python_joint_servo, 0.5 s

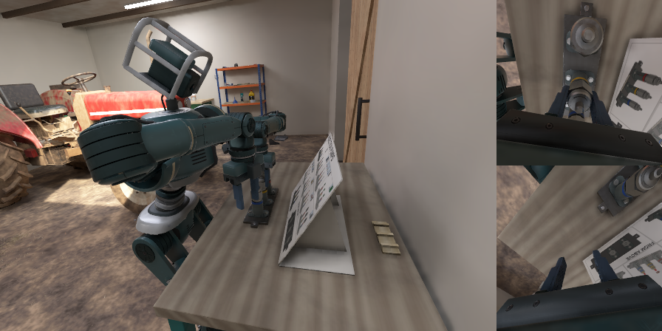R joints 122 52 -108 131 -70 84 102, 324 -178 172, 1 0 -100, 45 89 1, 51. L joints 83 33 -82 131 -91 96 1, 298 83 98, -1 -1 -100, 99 -12 0, 38. Torso joints 375. Base. Camera 510 -735 495, -28 89 -35, 96 27 -9
right.servo_j([2.131, 0.909, -1.876, 2.289, -1.224, 1.461, 1.778])
right.gripper.move(0.051)
left.servo_j([1.454, 0.584, -1.436, 2.294, -1.593, 1.678, 0.012])
left.gripper.move(0.038)
torso.move(0.375)
base.move(0.000, 0.000, 0.000)

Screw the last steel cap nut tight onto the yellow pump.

right.servo_j([2.139, 0.907, -1.871, 2.284, -1.213, 1.468, 1.775])
left.servo_j([1.480, 0.593, -1.447, 2.296, -1.577, 1.669, -0.975])
left.gripper.move(0.033)
torso.move(0.372)
